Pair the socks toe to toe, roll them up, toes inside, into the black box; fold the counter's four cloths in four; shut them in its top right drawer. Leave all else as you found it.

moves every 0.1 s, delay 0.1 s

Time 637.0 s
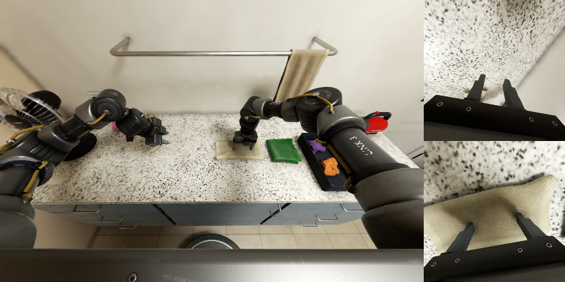C550 R546662369500600500600500503090e577559327 L449625358523586545487457589040e381578303 E500550

hold
R500495501
R497488502500499499500
R488486501
R479488500
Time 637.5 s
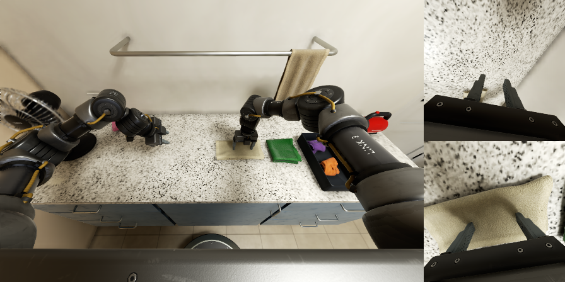C550 R545659370500600500600500503090e577558327 L449625358523587545487457589040e381578303 E500550

R475491499
R475492499499500499500
R477493499
R481495500500500499500
R489497500
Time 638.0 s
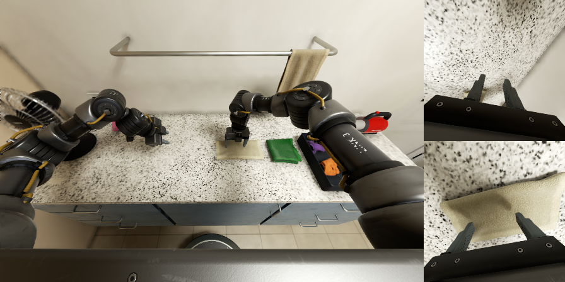C550 R534654369501600500600499504090e567556328 L449625358523587545487457589040e381578303 E500550

hold
hold
hold
hold
hold
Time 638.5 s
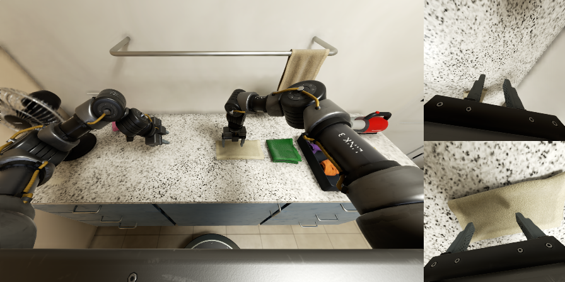C550 R531654369502600500600498504090e564555328 L449625358523587545487457589040e381578303 E500550

R500500499
hold
hold
R501500500
hold
R499500500500500500492
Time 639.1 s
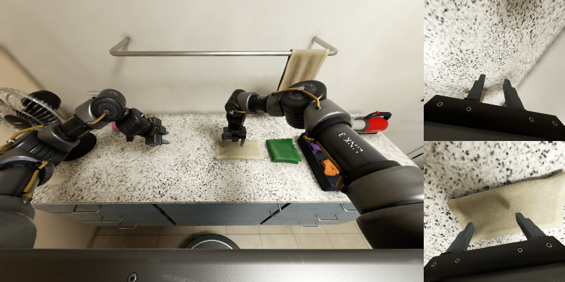C550 R531654369502600500600498504090e565555328 L449625358523587545487457589040e381578303 E500550

R495501500
R491502499500500499500
R487502499500500499492
R485502500500500499492
R485503500500500498492
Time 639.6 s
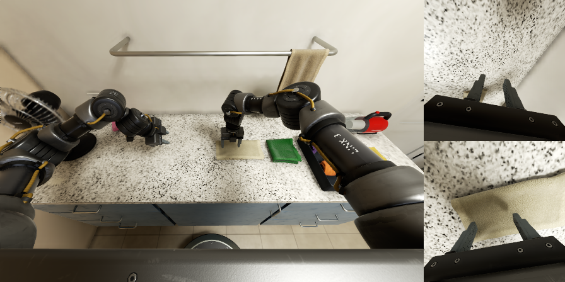C550 R527655369503600500600497504078e561556327 L449625358523587545487457589040e381578303 E500550

R484503499501500498492
R482503499501500498492
R482503499500500498492
R482504499500500498492
R484506500
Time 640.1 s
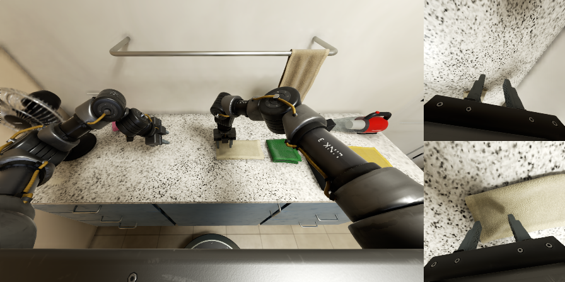C550 R519656369506600500600494504058e549559325 L449625358523587545487457589040e381578303 E500550

R489509500500500499500
R494512500500500499500
R497513500
R499511500
R500507500
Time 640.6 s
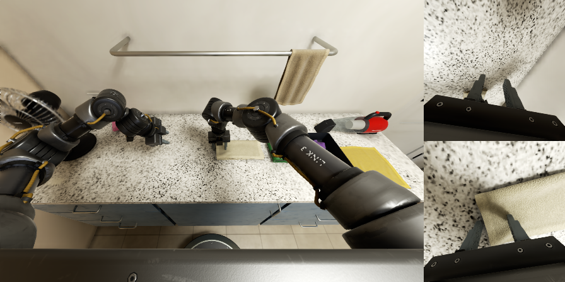C550 R513661369508600500600492503054e539565322 L449625358523587545487457589040e381578303 E500550

hold
hold
hold
R501502500500500500492
R503502500
R504502500
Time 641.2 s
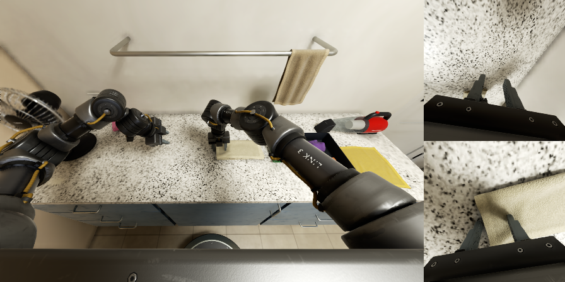C550 R513663369509600500600491503054e538567321 L449625358523586545487457589040e381578303 E500550

R504502500500500501492
R506502500
R505502500500500501492
R506502500
R505503500499500501492
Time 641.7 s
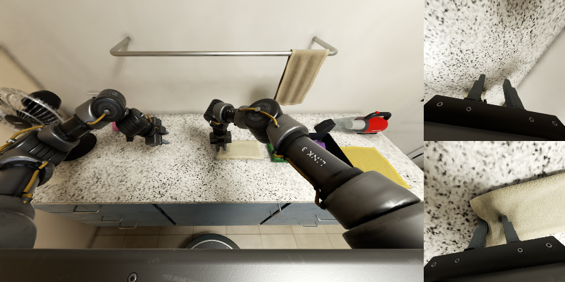C550 R516662369509600501600491503031e541566323 L449625358523586545487457589040e381578303 E500550

R505503500
R504503500500500500492
hold
R502503500500500500493
hold
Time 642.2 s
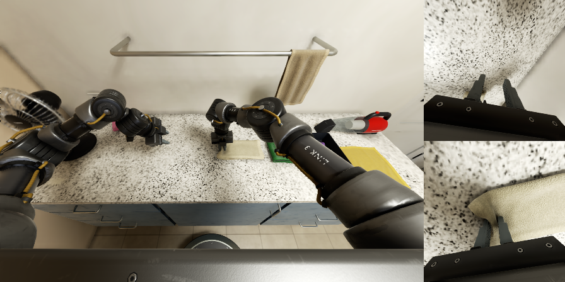C550 R517662369509600500600491503017e543565324 L449625358523586545487457589040e381578303 E500550

R502504499500500500494
hold
hold
R505499500499500502500
R508493500499500504496
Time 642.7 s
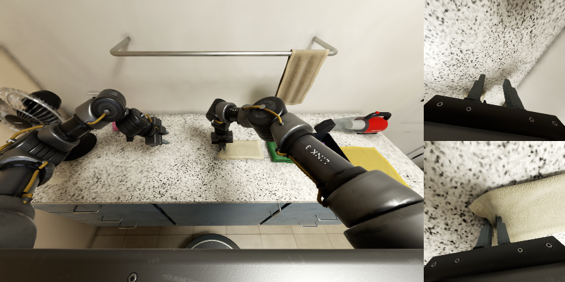C550 R517662369508600501600492503011e543565324 L449625358523586545487457589040e381578303 E500550

R511489500499500505500
R512487500500500505497
R512485500500500505500
R513483500500500506497
R515484500499500507500
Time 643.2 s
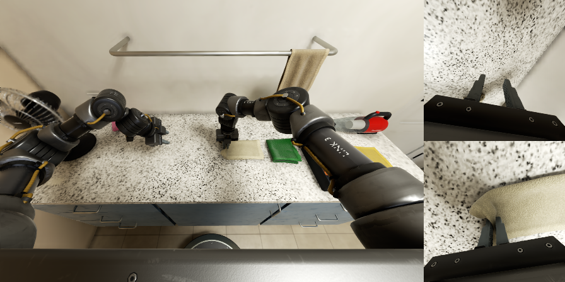C550 R522656369501600500600499504008e557559327 L449625358523587545487457589040e381578302 E500550

R517484500499500508500
R518484501500500509500
R518486500500500508500
R518488500499500508500
R518489500499500507500e530493495
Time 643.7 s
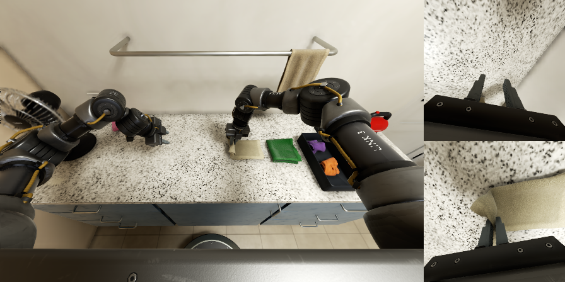C550 R531648369487599500599513504008e577553327 L449625358523587545487457589040e381578302 E500550

R517491501500500507500e528492496
R516492500500500506500e525494496
R515493500499500506500e522498494
R512493500499500505500e518500495
R507496500500500503500
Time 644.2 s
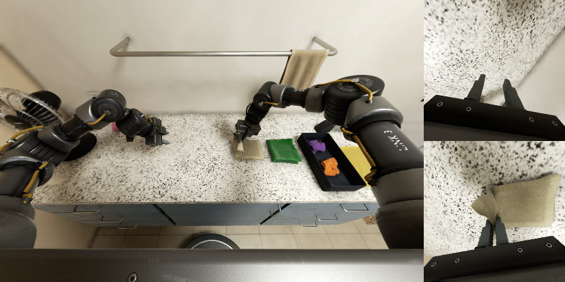C550 R540643370474597499597526503008e593550325 L449625358523587545487457589040e381578303 E500550

hold
R500500500
hold
hold
R505502500500500504500
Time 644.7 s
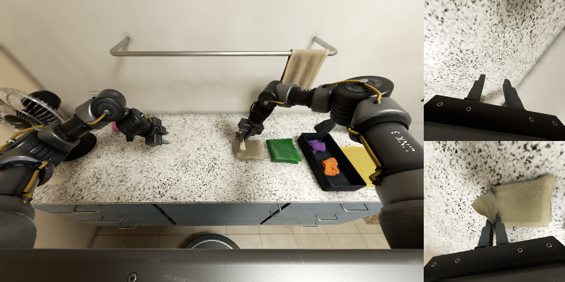C550 R542642370473596499596527504008e595550324 L449625358523587545487457589040e381578303 E500550

R510504500500500507500
R514506500500500509500
R515506500500500510500
R516507500500500511500
R516507501499500511497
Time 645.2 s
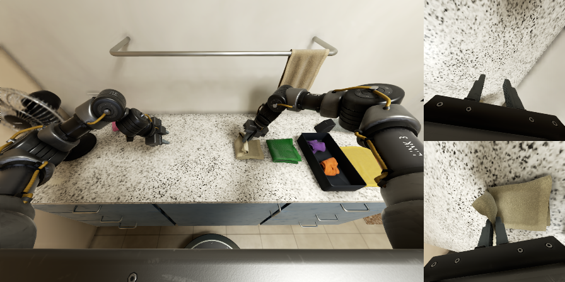C550 R547645370462592499592538504007e603554321 L449625358523587545487457589040e381578303 E500550

R517510500499500511500
R516512500500500511500
R516513500500501511500
R515513500500501510500
R514512500500500509500
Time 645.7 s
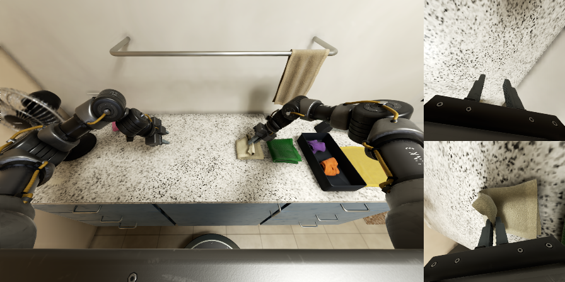C550 R555650370445583498583555503007e611562316 L449625358523587545487457589040e381578303 E500550

R511511501500500509500
R510510501500500508500
R509509500500500507500
R506505500
hold
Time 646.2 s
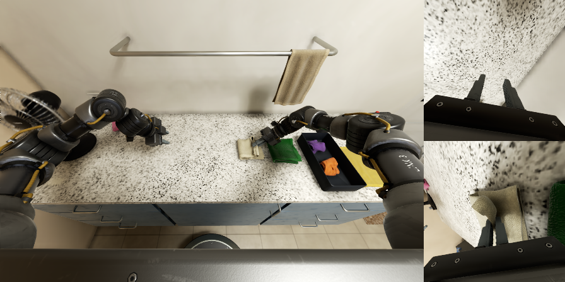C550 R561656370433574498574567503007e613570314 L449625358523587545487457589040e381578302 E500550

hold
hold
hold
R501501500500500501500
R503501500500500502500
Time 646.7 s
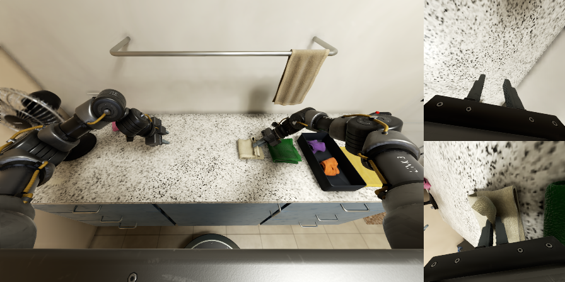C550 R562656370432574498574568503007e613570314 L449625358523587545487457589040e381578303 E500550

R504502499
R504501500500500501500
R502501500
hold
hold
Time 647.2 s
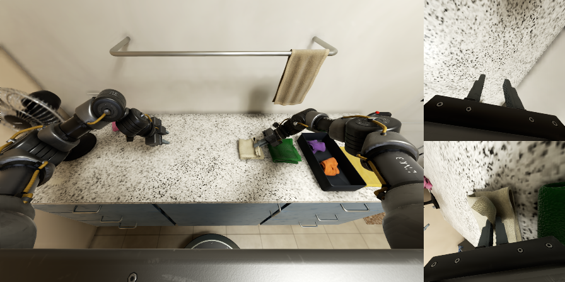C550 R563657370431572498572569503007e613571314 L449625358523587545487457589040e381578303 E500550

hold
R500499499500500500521
R500497500
R501496500
R501497500
hold
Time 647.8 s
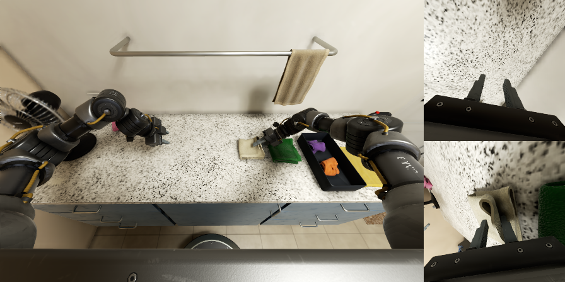C550 R564656370431572497572569503028e613571314 L449625358523587545487457589040e381578303 E500550

R500499500
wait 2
R505494500
R510489500
R514485500
R516483500
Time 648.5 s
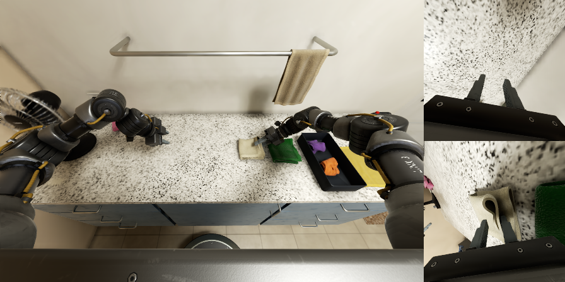C550 R566654370431572498572569503028e615569313 L449625358523587545487457589040e381578302 E500550

R517480500500500497500
R515479500500500494500
R512479500500500491500
R511480500500500489500
R510481500500500489500
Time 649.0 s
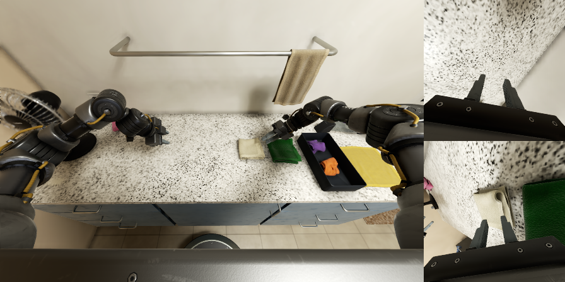C550 R574644371437577498577563503028e620559312 L449625358523587545487457589040e381578303 E500550

R508484500500500491500
R505491500
R502497500
hold
hold
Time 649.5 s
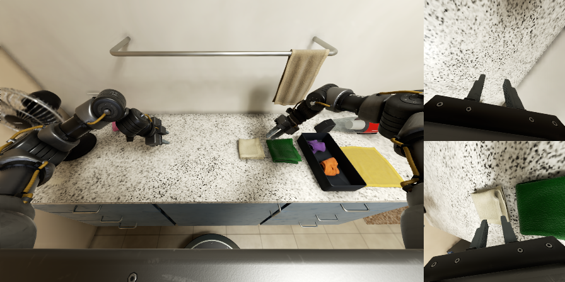C550 R577637371447585498585553503028e621551312 L449625358523587545487457589040e381578303 E500550

hold
R499499500500500499500
L497501502500498499506
R500500500 L492503506500494498500e491494496
L487504509500491497500e488489495
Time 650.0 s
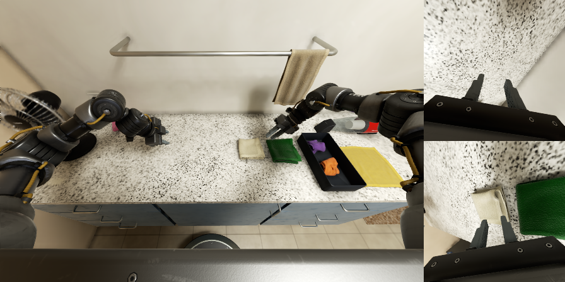C550 R577637371448585498585552503028e620551312 L448625359522586545485457589046e381578302 E500550

L486504510500490496500e488489494
L485504511500489495500e490491494
L485505511500489495500e492495494
L484505511500489496500e491500493
L484505512501489496500e493503493
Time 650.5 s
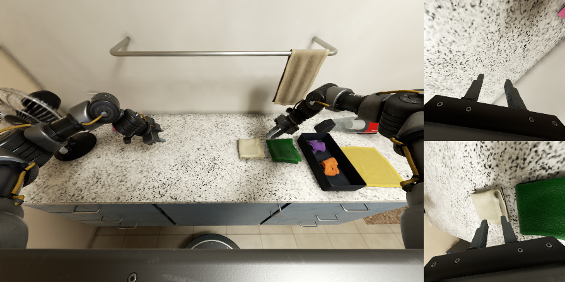C550 R577637371448585498585552503028e620551312 L440628365520585549465460584046e375573299 E500550

L483506513501488495500
L482506513500487495500
L480506513500486495500
L480506514501485494500
L480507514501485494500
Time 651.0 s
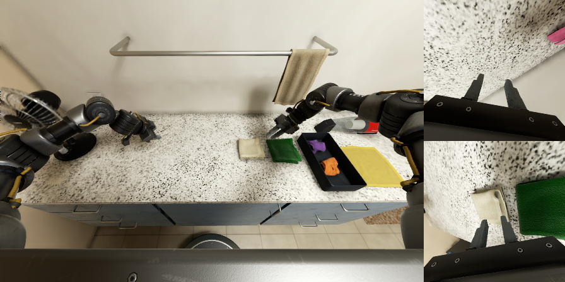C550 R577637371448585498585552503028e620551312 L431631371515583554442463573046e373575296 E500550

L478508515500485494500
L478507516500485494500
L478508516501484494500
L478508515501484494500
L477507515501484494500
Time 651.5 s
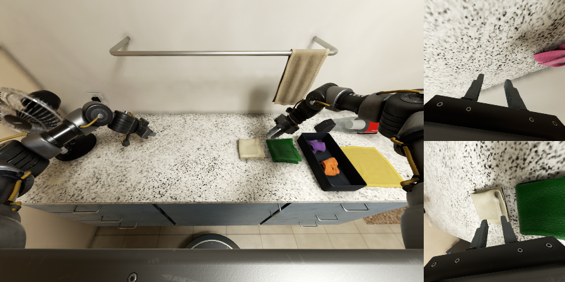C550 R577637371448585498585552503028e620551312 L419635380509581558420471553046e372578294 E500550

L477507515500484494500
L478507515500484494500
L479507515501485494500
L480508515501485495500
L480507514500485495500
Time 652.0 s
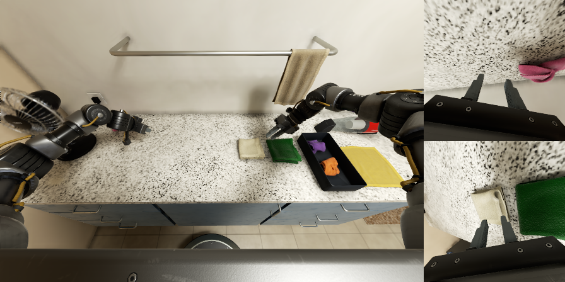C550 R577637371448585498585552503028e620551312 L407639388501580560406481527046e373581294 E500550

L481506513500486495500
L481506512501487495500
L482506512501488495500
L483505511501488495500
L484505511500488496500
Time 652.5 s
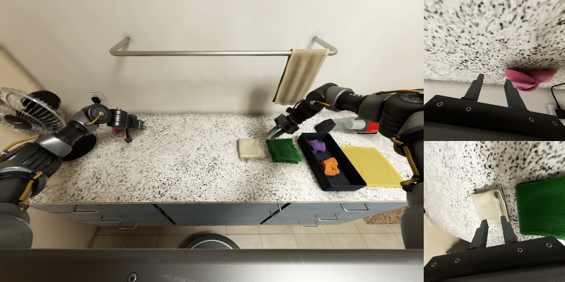C550 R577637371448585498585552503028e621551312 L397643395494580559401490503046e376583296 E500550

L485506510500489496500
L486505510500489496500e507498507
L485504509500490496500
L486504509501490496500
L489504507501492497500
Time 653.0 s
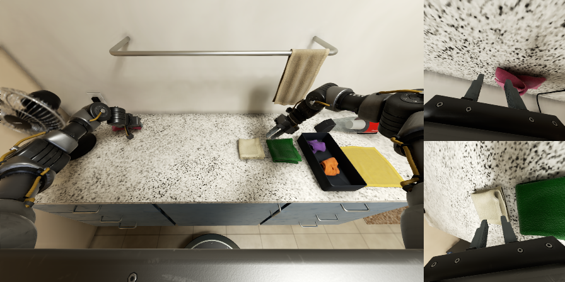C550 R577637371448585498585552503028e620551312 L389646400489581557401498483046e380583299 E500550

hold
hold
hold
hold
R500499500 L500499500
Re500499500 Le500501501
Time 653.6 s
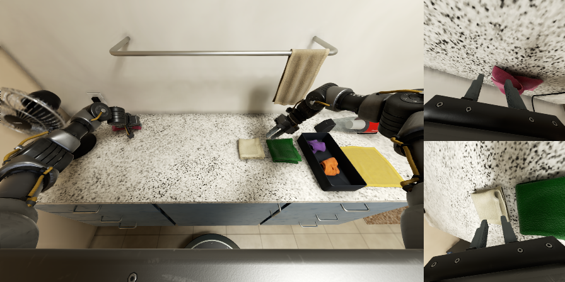C550 R577637371448585498585552503028e620551312 L387646401487581557402500478046e381583301 E500550

Re501501499 Le499504501
Re502504498 Le498507501
Re503506498 Le497508502
Re503506498 Le497509502
Re503507498 Le497510502
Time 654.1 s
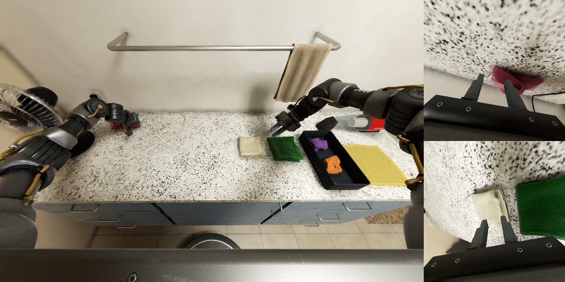C550 R577631371448585498585552503028e621547312 L387641402487581557402500478046e381580301 E500550

Re502507498 Le498510502
Re501507498 Le498510502
Re501506499 Le499509502
R500500500e501505499 L500500500e499507502
L500500500
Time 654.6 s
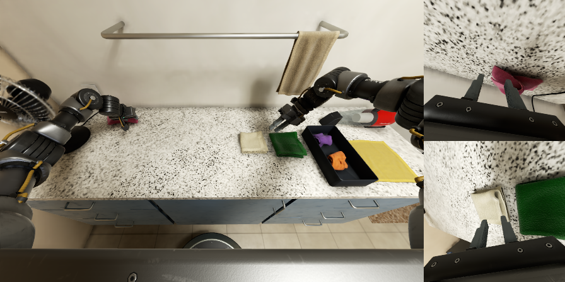C550 R577622371448585498585552503028e623542310 L387632402487581557402500478046e379576301 E500550

hold
hold
hold
hold
L501500501499502504492
L501500502498504508500
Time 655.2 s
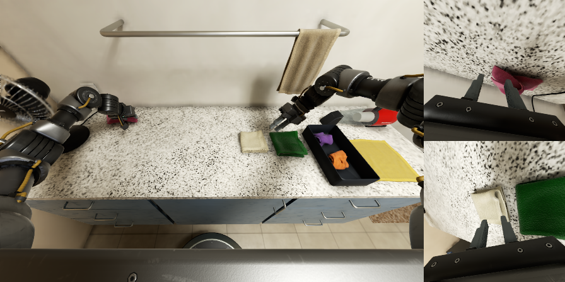C550 R577621371448585498585552503028e623541310 L387631401487581557402500478046e379576302 E500550

L501499503497505510500
L501499503497505510492
L500499503497505510492
L500500503497506511500
L501499503497507512500
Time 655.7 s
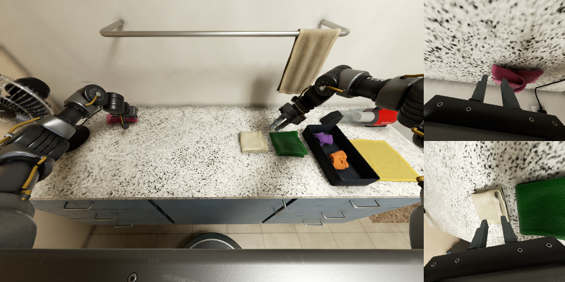C550 R577621371448585498585552503028e622541310 L387631403479581555402483487030e382574305 E500550

L501499503496507513500
L501499504496507514500
L502499505496507514500
L501499504496507515500
L501498505496508515500
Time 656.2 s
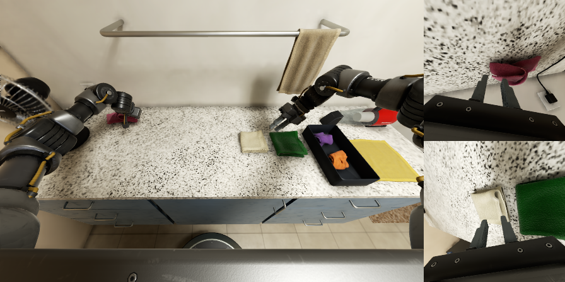C550 R577621371448585498585552503028e622541310 L388630405467578553408460502030e387572309 E500550

L501498505496508515500
L502499504496508515500
L502499504496508515500
L501498505497507514500
L502498504497507513500
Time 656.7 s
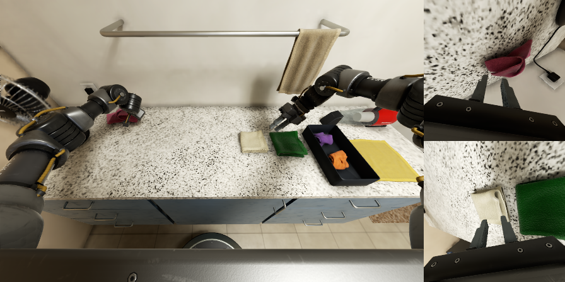C550 R577621371448585498585552503028e622541310 L388630408454571553425437518030e393570313 E500550

L501498504496507513500
L501498504496507512500
L501498504497506512500
L501499503498506511500
L502499503497505510500
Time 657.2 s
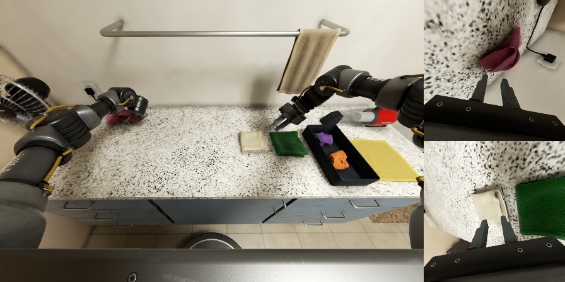C550 R577621371448585498585552503028e622541310 L389629410445563555444423531030e397569316 E500550

L501499503497505509500
L502498503498505509500
L501499502499503506500
hold
hold
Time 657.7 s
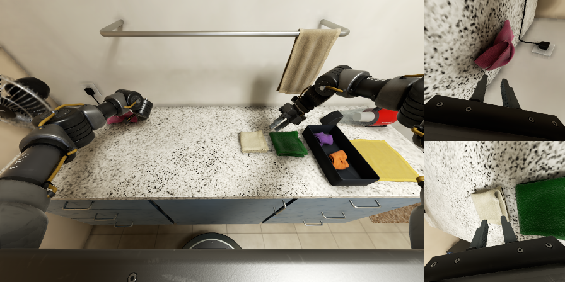C550 R577621371448585498585552503028e622541310 L390628411440556557460417539030e400569317 E500550

hold
L498501500497502502500
L497503500495505505500
L497503501494506506500
L496504501493506507500
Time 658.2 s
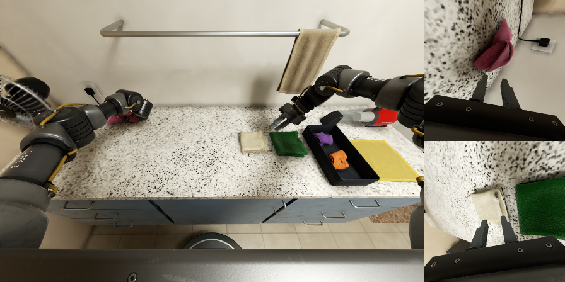C550 R577621371448585498585552503028e622541310 L389629412440556557466417545030e400568317 E500550

L496504501492507507500
L497505501492508508500
L496505501492508508500
L495505501491508509500
L495505502490508509500
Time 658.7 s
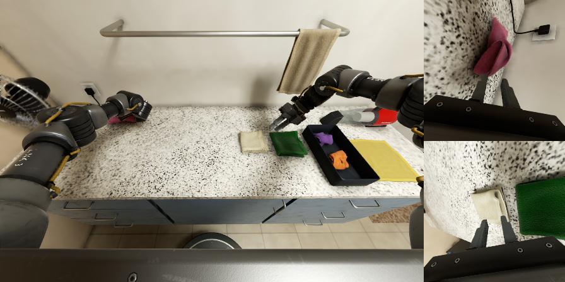C550 R577621371448585498585552503028e622541310 L387632412440556557484422560030e402567318 E500550

L495505502490509509500
L494507504494506506500
L492508506497503503500
L492509507
L492507508
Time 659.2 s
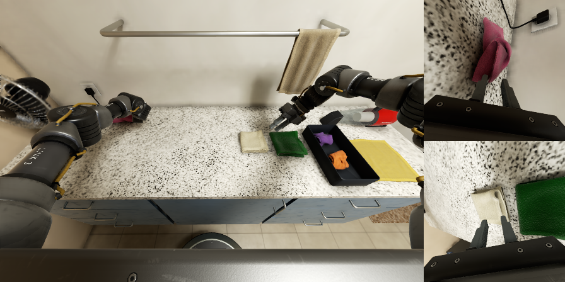C550 R577621371448585498585552503028e623541310 L383635415440556557500429570030e406568320 E500550

L493505508
L493503509
L494502509
L495502507
L497501504
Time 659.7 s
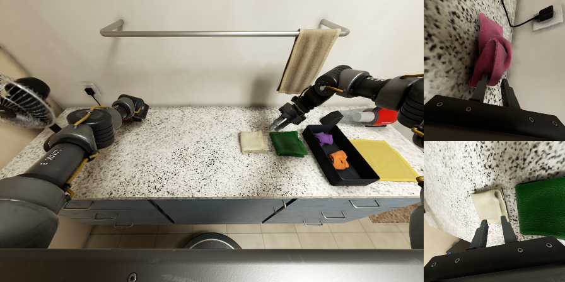C550 R577621371448585498585552503028e623541310 L379638419440556557499429570030e414572321 E500550

hold
hold
hold
hold
L499499502
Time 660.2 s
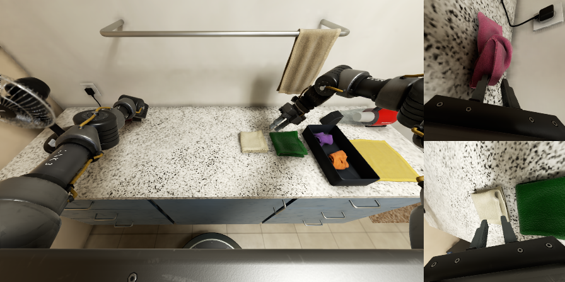C550 R577621371448585498585552503028e623541310 L379638420440556557499429570030e417574321 E500550

L499498504
L500498507e518507502
L499500507500501500500
L499503506500501501500
L497502505
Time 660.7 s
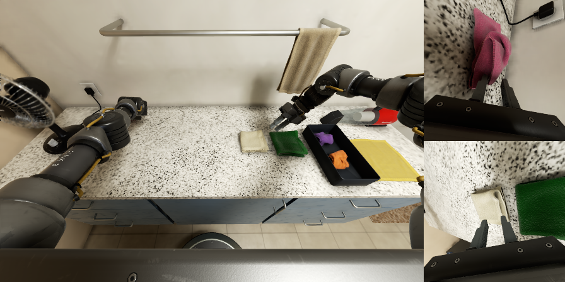C550 R577621371448585498585552503028e622541310 L378637423440556557500429570030e423576322 E500550

L499503505500501500500e488515493
L496501502500500500500e482521489
L492499498e486516492
L494498498501499501500e494506497
Le499503499
